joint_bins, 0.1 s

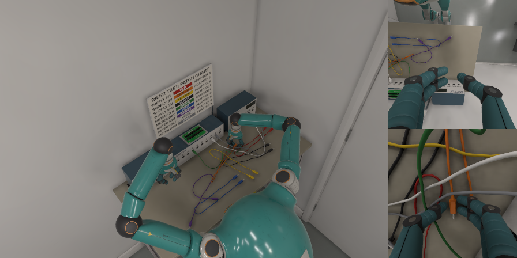R joints 97 82 -78 94 95 -80 15, 529 -355 867, 1 -2 -100, 94 34 0, 17, tips 0 -18 146, 12 17 147, -12 16 146. L joints 150 76 -75 103 131 -113 -20, 368 189 1222, 5 1 -100, -1 100 1, 16, tips 0 18 146, 12 -16 146, -12 -16 146. Torso joints 412. Base. Camera -308 472 2305, 57 -37 -74, -61 -79 -8

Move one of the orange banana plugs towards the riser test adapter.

128 128 128 128 128 128 128 34 128 128 128 128 128 128 128 128 128 128 128 128 128 128 128 128 33 128 128 128 128 128 128 128 128 128 128 128 128 128
